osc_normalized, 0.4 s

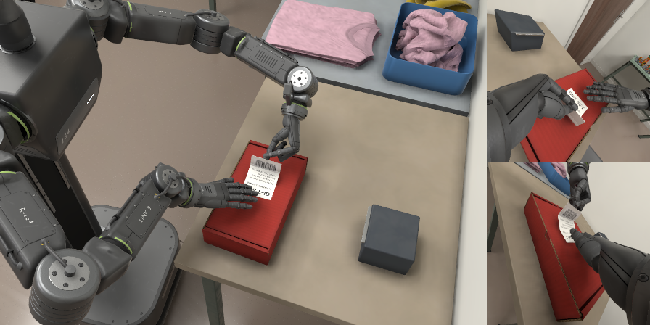R 453 -40 841, 13 8 -99, 84 53 16, 25, tips 47 87 62, 22 120 81, 4 129 85, -15 121 82, -34 105 70. L 539 89 901, -68 -61 -42, -74 57 37, 0, tips 8 -40 102, 18 -35 103, 5 -37 57, -8 -35 50, -18 -34 46. Base. Camera 654 -598 1760, -15 60 -79, 97 24 0

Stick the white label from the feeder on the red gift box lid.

[0.016, 0.072, -0.145, 0.000, 0.000, 0.000, 0.39, 0.000, 0.000, 0.000, 0.000, 0.000, 0.000, 0.000, 0.000, 0.000, 0.000, 0.000, 0.000, 0.000, 0.000, 0.000, -0.002, 0.007, -0.011, 0.002, -0.011, -0.008, 1.00, 0.000, 0.006, 0.002, 0.003, 0.002, 0.001, 0.000, 0.000, 0.000, 0.002, 0.001, 0.017, 0.000, 0.000, 0.000, 0.000, 0.000, 0.000]
